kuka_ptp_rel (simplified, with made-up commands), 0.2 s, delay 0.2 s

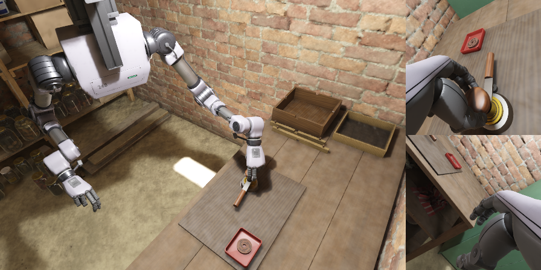R joints -46 22 132 20 -30 -24, 288 -292 137, 35 -8 -93, 82 51 26, 66, tips 15 6 125, 24 87 125, 5 87 126, -11 40 66, -27 38 59. L joints 4 26 94 46 -66 -33, 487 373 100, -1 1 -100, -85 53 1, 42, tips 15 -18 124, 23 -75 125, 5 -75 125, -12 -42 56, -28 -39 51. Torso joints 785. Base. Camera 1032 -110 982, -67 33 -66, 49 87 -8

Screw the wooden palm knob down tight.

R: PTP_REL {A1 0.04, A2 -0.11, A3 0.01, A4 0.06, A5 -0.07, A6 -0.13}
R: GRIP(66.3)
L: PTP_REL {A1 10.16, A2 -2.63, A3 -12.92, A4 -0.21, A5 -15.34, A6 -24.69}
L: GRIP(27.6)
L: SET_thumb({thumb_x -1.9, thumb_y 17.7, thumb_z 6.2})
L: SET_index({index_x 0.9, index_y -8.9, index_z 2.0})
L: SET_middle({middle_x 0.0, middle_y -8.8, middle_z 3.2})
L: SET_little({little_x -0.2, little_y -0.9, little_z 0.1})
